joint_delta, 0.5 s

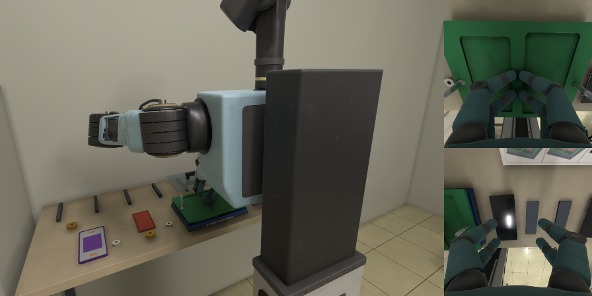R joints 81 61 -86 130 -96 90 -23, 364 -189 921, 1 0 -100, 4 -100 0, 63, tips 19 -40 131, 19 39 131, -19 39 131, -19 -39 131. L joints 83 28 -102 120 -103 80 6, 333 41 852, 0 0 -100, 4 -100 0, 3, tips 18 9 130, 19 -10 130, -19 -10 130, -19 9 130. Torso joints 681. Base. Camera -413 345 1267, 87 -42 -27, -44 -90 -1

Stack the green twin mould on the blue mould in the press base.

R500500500500500500500501t500500500i500500500m500500500r500500500 L500500500500500500500516t500509502i500493501m500493501r500508502
